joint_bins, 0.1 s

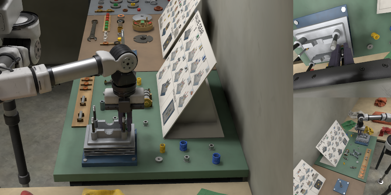R joints 97 99 -82 119 -79 93 -68, 577 -251 84, 0 0 -100, 100 1 0, 10. Torso joints 584. Base. Camera 626 -1435 890, 1 86 -51, 100 -2 -1

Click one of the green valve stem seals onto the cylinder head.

128 128 128 128 128 128 128 58 128 128 128 128
